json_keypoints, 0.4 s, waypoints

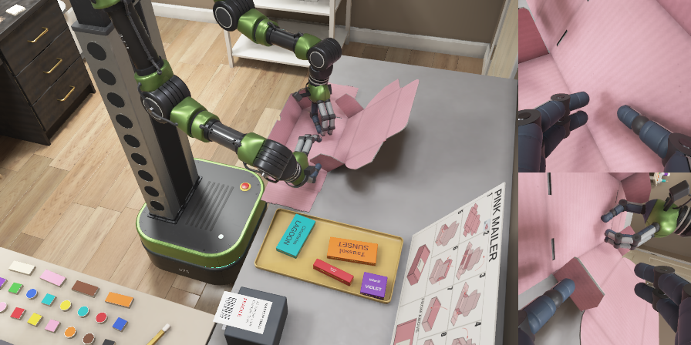R 553 -170 89, 17 91 -37, -23 40 89, 63, tips 0 -41 145, 12 39 146, -12 39 146. L 529 -12 29, 26 -51 -82, -61 57 -55, 30, tips 0 22 144, 12 -24 146, -12 -25 147. Base. Camera 818 -1085 1096, -29 60 -75, 93 35 -9
{"right": {"points": [532.9, -279.9, 133.8, 562.8, -187.0, 52.7, 543.8, -153.7, 125.8], "thumb": [0.0, -40.6, 145.4], "index": [11.5, 39.1, 146.2], "middle": [-11.5, 38.9, 146.2]}, "left": {"points": [497.7, 48.9, 127.3, 514.4, 1.9, 15.3, 544.4, -26.4, 42.7], "thumb": [0.0, 22.0, 143.9], "index": [11.5, -24.3, 146.1], "middle": [-11.5, -24.9, 146.9]}, "base": [0.0, 0.0, 0.000]}

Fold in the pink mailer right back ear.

{"right": {"points": [558.0, -290.9, 130.4, 588.6, -200.8, 43.0, 570.1, -162.3, 128.5], "thumb": [0.0, -47.9, 145.4], "index": [11.5, 46.7, 146.2], "middle": [-11.5, 46.9, 146.2]}, "left": {"points": [493.8, 50.6, 111.6, 497.9, 13.6, -10.4, 550.8, -35.6, 36.9], "thumb": [0.0, 58.8, 146.1], "index": [11.5, -24.0, 146.3], "middle": [-11.5, -24.5, 146.5]}, "base": [0.0, -0.1, 0.000]}
